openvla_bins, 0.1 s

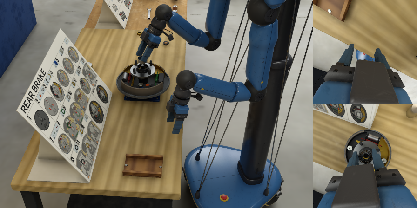R -67 -221 1829, -45 81 38, -43 -57 70, 43. L 69 86 1624, -19 80 57, -27 -61 75, 65. Base. Camera 2038, -1 -78 -63

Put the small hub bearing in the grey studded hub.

128 128 128 128 128 128 89 128 128 128 128 128 128 175 128 128 128
